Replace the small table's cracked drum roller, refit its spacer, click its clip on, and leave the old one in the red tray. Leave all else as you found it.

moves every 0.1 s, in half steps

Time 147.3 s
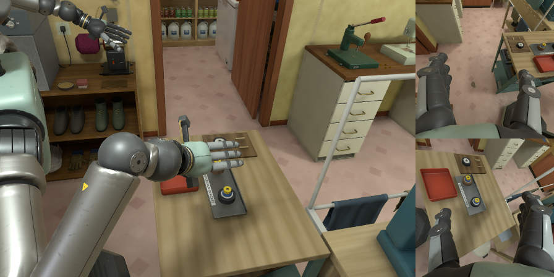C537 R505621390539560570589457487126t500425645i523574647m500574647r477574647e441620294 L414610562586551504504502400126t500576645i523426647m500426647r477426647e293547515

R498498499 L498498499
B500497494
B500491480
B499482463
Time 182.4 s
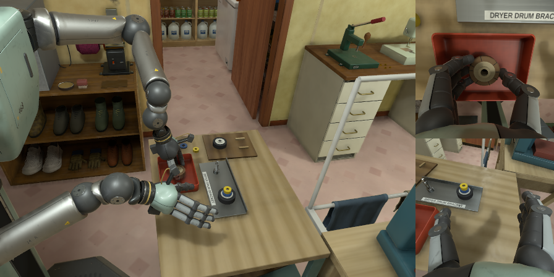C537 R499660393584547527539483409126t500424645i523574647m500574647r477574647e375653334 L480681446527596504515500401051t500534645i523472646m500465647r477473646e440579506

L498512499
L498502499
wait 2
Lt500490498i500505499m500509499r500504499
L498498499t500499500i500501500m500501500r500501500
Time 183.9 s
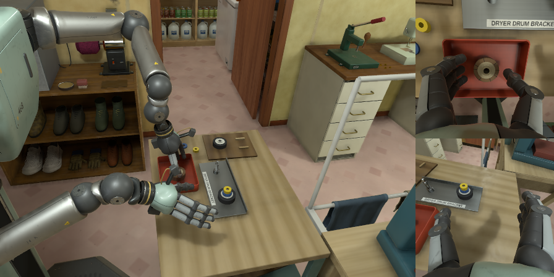C537 R499660393584547527539483409126t500424645i523574647m500574647r477574647e375653334 L482674448527596504514500401076t500547645i523456647m500453647r477457646e439575508

L554480563500496500500t500504500i500495500m500497500
L564490576500496500500t500501500m500501500
L565498579
L566498577500496500500
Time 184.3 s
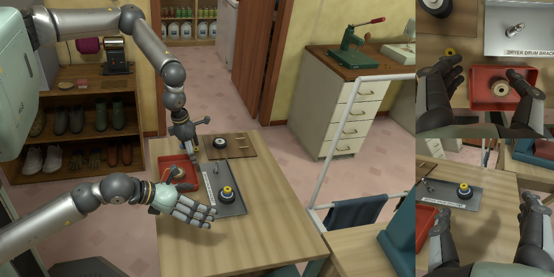C537 R499660393584547527539483409126t500424645i523574647m500574647r477574647e375653334 L495672463527596504517500401081t500550645i523451646m500451647r477452646e435573514

L566498577
L566498577501496498500
L565498579
L561500573501496498500
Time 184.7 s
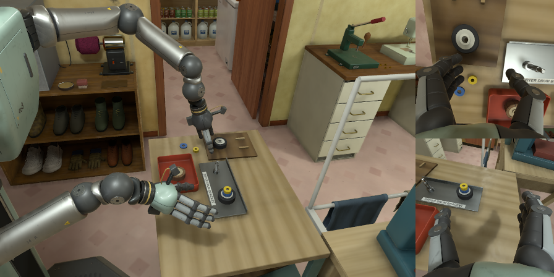C537 R499660393584547527539483409126t500424645i523574647m500574647r477574647e375653334 L510672480527596505519500402081t500550645i523451647m500451646r477452646e434573515

L556502564
L541508547
L524512527
L509508510
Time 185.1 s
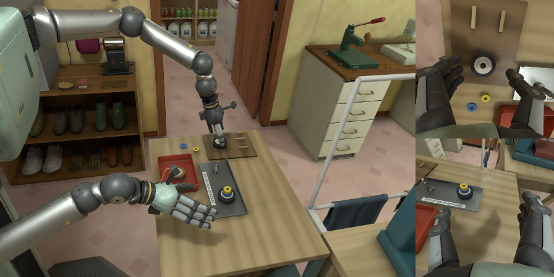C537 R499660393584547527539483409126t500424645i523574647m500574647r477574647e375653334 L519674491527596505521500402081t500550645i523451647m500451646r477452646e436574512

hold
hold
hold
hold
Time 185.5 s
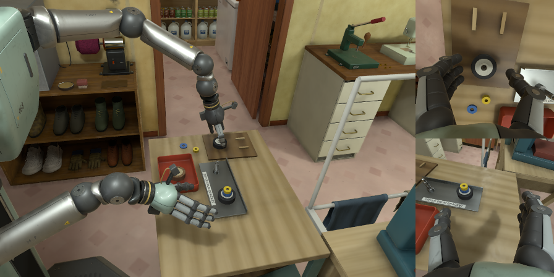C537 R499660393584547527539483409126t500424645i523574647m500574647r477574647e375653334 L519674491527596506521500402081t500550645i523451647m500451646r477452646e437575512

L498512499t500496500i500504500m500504500r500504500
L501526498t500492500i500507500m500507500r500508500
L499534497t500489500i500510500m500510500r500511500
L499528497t500490500i500511500m500511500r500511500
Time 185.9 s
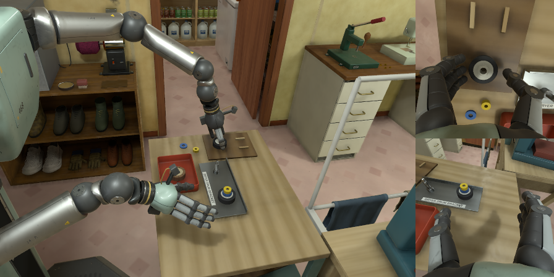C537 R499660393584547527539483409126t500424645i523574647m500574647r477574647e375653334 L520679491527596505521500402069t500544645i523457647m500457646r477458646e437577511

L498516499t500492500i500512500m500512500r500511500
Lt500492500i500510500m500510500r500505500
L496498498t500495500i500505500m500500501r500505500
Li500501500m500502500r500501500
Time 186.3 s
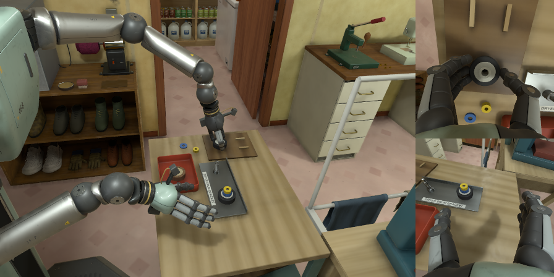C537 R499660393584547527539483409126t500424645i523574647m500574647r477574647e375653334 L520681491527596506521500402055t500537645i523469647m500465647r477467646e438579510

Lt500486497i500505499m500509498r500506499
Lt500477494i500510498m500516497r500511498
Lt500474492i500512497m500518496r500512497
Lt500474492i500513497m500522495r500513497
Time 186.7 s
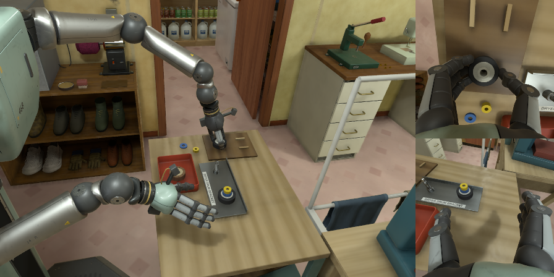C537 R499660393584547527539483409126t500424645i523574647m500574647r477574647e375653334 L520681491527596506521500402052t500533644i523472646m500464647r477471646e437579510

Lr500513497
hold
L498494499t500476493i500511498r500512498
L498480499
L499464493
L496452472t500477494i500510498m500521496r500511498
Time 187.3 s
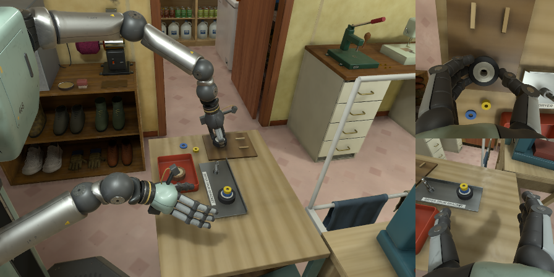C537 R499660393584547527539483409126t500424645i523574647m500574647r477574647e375653334 L520678491527596506521500402052t500534644i523473646m500464647r477472646e437577511

L492448447m500520496
L490452418500504500500t500478494
L490460399500508500500i500509498r500510498
L486470391502508501500e532482455
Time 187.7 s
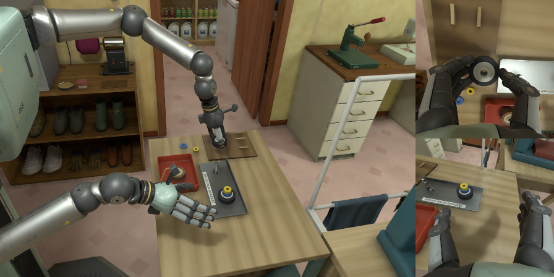C537 R499660393584547527539483409126t500424645i523574647m500574647r477574647e375653334 L518669478528596505519500402052t500534644i523473646m500464647r477472646e440572508

L486472391502506501500
L487476400500506500500
L490482414t500479495m500519496
L492500445499502502500
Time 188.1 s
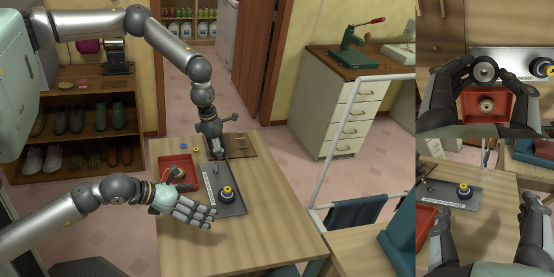C537 R499660393584547527539483409126t500424645i523574647m500574647r477574647e375654334 L516664454528596504514500401052t500534644i523473646m500464647r477472646e445569498

L495512474
L497512492
hold
hold
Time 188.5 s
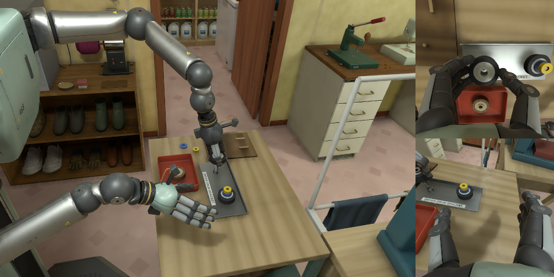C537 R499660393584547527539483409126t500424645i523574647m500574647r477574647e375654334 L515666450527596504514500401052t500534645i523473646m500465647r477472646e447570496

hold
hold
L497500501504500502500
L499502502506500502500
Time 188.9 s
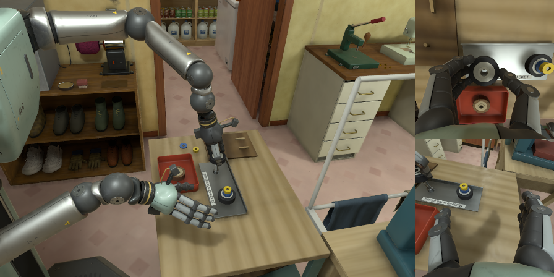C537 R499660393584547527539483409126t500424645i523574647m500574647r477574647e375654334 L515666451526596505514502401052t500534645i523473646m500465647r477472646e447570495

L498504499503500503500
L498512499501500503500
L497520501
L497524501
